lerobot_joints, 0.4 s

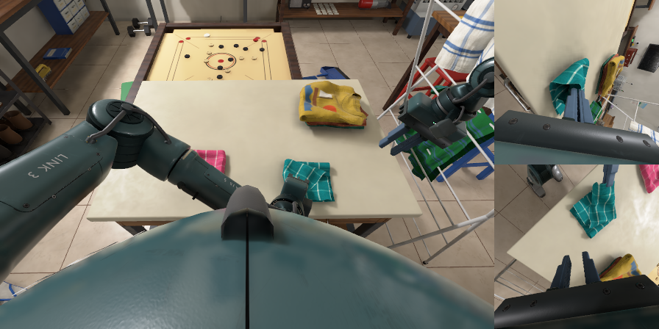R joints 67 74 -75 102 -83 70 -128, 441 -335 941, 9 32 -94, 45 83 33, 22. L joints 70 -3 -122 101 5 -78 21, 388 -124 845, 75 -33 -58, 53 -24 82, 2. Torso joints 435. Base. Head 0 55. Camera 101 0 1352, 57 0 -82, 0 -100 0
{"right_j1.pos": 66.7, "right_j2.pos": 73.9, "right_j3.pos": -75.4, "right_j4.pos": 101.7, "right_j5.pos": -83.1, "right_j6.pos": 70.5, "right_j7.pos": -128.1, "right_grip.pos": 20, "left_j1.pos": 70.0, "left_j2.pos": -3.1, "left_j3.pos": -121.9, "left_j4.pos": 101.4, "left_j5.pos": 5.5, "left_j6.pos": -78.1, "left_j7.pos": 20.8, "left_grip.pos": 2, "t1.pos": 435.1, "forward.pos": 0.0, "left.pos": 0.0, "turn_left.pos": 0.0, "pan.pos": 0.0, "tilt.pos": 55.1}

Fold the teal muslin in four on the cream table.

{"right_j1.pos": 66.7, "right_j2.pos": 73.9, "right_j3.pos": -75.4, "right_j4.pos": 101.7, "right_j5.pos": -83.1, "right_j6.pos": 70.5, "right_j7.pos": -128.1, "right_grip.pos": 20, "left_j1.pos": 67.4, "left_j2.pos": -8.7, "left_j3.pos": -118.8, "left_j4.pos": 92.5, "left_j5.pos": 8.6, "left_j6.pos": -80.0, "left_j7.pos": 19.8, "left_grip.pos": 0, "t1.pos": 435.1, "forward.pos": 0.0, "left.pos": 0.0, "turn_left.pos": 0.0, "pan.pos": 0.0, "tilt.pos": 55.0}
